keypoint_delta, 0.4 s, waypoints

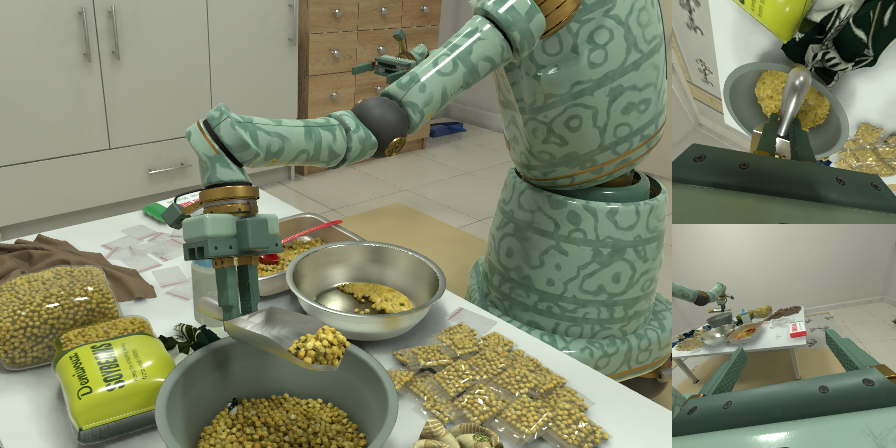R 109 316 1724, -68 7 -73, -74 -2 68, 110. L -96 402 633, 14 87 -47, 66 27 70, 17. Camera 559, 1 40 92, 100 -3 0

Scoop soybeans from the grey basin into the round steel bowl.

R500500500 L487503523529469462550480487
